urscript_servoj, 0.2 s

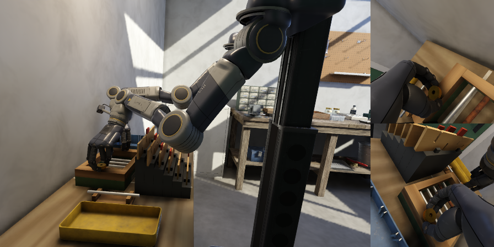R joints -18 57 30 31 7 -102 -117, 537 -27 78, 0 0 -100, -54 84 0, 26, tips 16 27 124, 24 68 125, 5 67 125, -10 43 56, -22 41 51. L joints 13 41 -56 71 -3 -108 105, 532 174 78, 0 0 -100, -30 -95 0, 25, tips 16 -26 124, 24 -66 126, 6 -66 126, -10 -43 56, -22 -42 51. Torso joints 655. Base. Camera 209 765 369, 9 -97 -21, -99 -10 7
servoj([-0.3212, 0.9964, 0.5237, 0.5358, 0.1299, -1.7875, -2.0493]) # right
rq_move(187) # right
set_thumb([0.016, 0.027, 0.124]) # right
set_index([0.024, 0.068, 0.125]) # right
set_middle([0.005, 0.067, 0.125]) # right
set_ring([-0.010, 0.043, 0.056]) # right
set_little([-0.022, 0.041, 0.051]) # right
servoj([0.2229, 0.7075, -0.9796, 1.2472, -0.0510, -1.8809, 1.8261]) # left
rq_move(188) # left
set_thumb([0.016, -0.026, 0.124]) # left
set_index([0.024, -0.066, 0.126]) # left
set_middle([0.006, -0.066, 0.126]) # left
set_ring([-0.010, -0.043, 0.056]) # left
set_little([-0.022, -0.042, 0.051]) # left
set_torso([0.655])
set_base([0.000, 0.000, 0.0000])

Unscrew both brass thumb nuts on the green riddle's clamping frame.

servoj([-0.4335, 0.8430, 0.6693, 0.8671, 0.1508, -1.7256, -1.7549]) # right
rq_move(175) # right
set_thumb([0.016, 0.024, 0.124]) # right
set_index([0.024, 0.069, 0.125]) # right
set_middle([0.005, 0.069, 0.125]) # right
set_ring([-0.011, 0.043, 0.056]) # right
set_little([-0.021, 0.041, 0.051]) # right
servoj([0.4338, 0.6412, -1.1516, 1.4339, -0.0662, -1.6879, 1.5083]) # left
rq_move(169) # left
set_thumb([0.016, -0.022, 0.124]) # left
set_index([0.024, -0.071, 0.126]) # left
set_middle([0.006, -0.071, 0.126]) # left
set_ring([-0.010, -0.042, 0.057]) # left
set_little([-0.021, -0.041, 0.051]) # left
set_base([0.000, 0.000, -0.0001])
